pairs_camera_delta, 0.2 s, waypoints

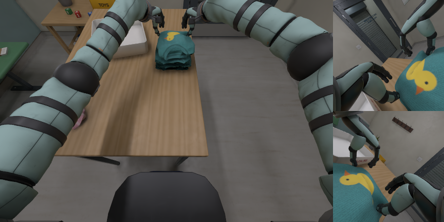R 87 -360 555, -20 27 94, -29 -93 21, 37, tips 13 13 104, 17 63 105, 4 63 105. L -29 -368 560, 21 28 94, -31 93 -20, 34, tips 12 -16 105, 18 -62 105, 3 -63 106. Base. Head 0 48. Camera 1240, 0 -46 -89

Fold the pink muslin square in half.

R: position x=+0 y=-4 z=-1 rotation rx=+0.1 ry=+0.0 rz=+0.1 grip=-2 thumb thumb_x=+0 thumb_y=+2 thumb_z=+0 index index_x=+0 index_y=+0 index_z=+0 middle middle_x=+0 middle_y=+0 middle_z=+0 | L: position x=+0 y=-3 z=-3 grip=-1 thumb thumb_x=+0 thumb_y=+0 thumb_z=+0 index index_x=+0 index_y=+0 index_z=+0 middle middle_x=+0 middle_y=+0 middle_z=+0 | base forward=+0 left=+0 turn_left=+0.0
